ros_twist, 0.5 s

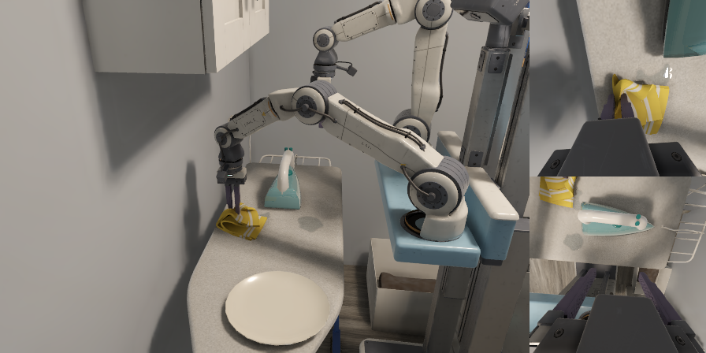R 540 -246 1143, 0 0 -100, 0 -100 0, 80. L 789 -46 908, -2 0 -100, -100 0 2, 10. Camera 517 1033 1540, 15 -89 -42, -99 -16 -1

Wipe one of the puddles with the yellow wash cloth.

right_twist: {linear: {x: 0.000, y: 0.000, z: 0.000}, angular: {x: 0.00, y: 0.00, z: 0.00}}
right_gripper: {position: 0.080}
left_twist: {linear: {x: -0.126, y: -0.018, z: 0.002}, angular: {x: 0.00, y: 0.00, z: 0.00}}
left_gripper: {position: 0.006}
